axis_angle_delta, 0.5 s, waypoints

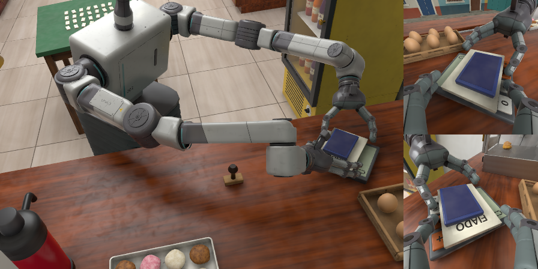R 902 -36 44, 36 80 -49, 93 -36 8, 117, tips 0 -68 145, 12 62 148, -12 70 146. L 903 58 45, 36 -80 -48, -93 -37 -8, 117, tips 0 69 145, 12 -62 147, -12 -68 146. Camera 1016 -754 791, -46 56 -69, 82 57 -8

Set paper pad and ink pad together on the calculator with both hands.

right position: 0.0 0.1 0.1; gripper: 12.6; thumb: 0.0 -0.6 0.1; index: 0.0 1.1 -0.1; middle: 0.0 0.3 0.1
left position: 0.0 0.0 0.0; gripper: 12.6; thumb: 0.0 0.4 0.1; index: 0.0 -1.1 -0.1; middle: 0.0 -0.4 0.1
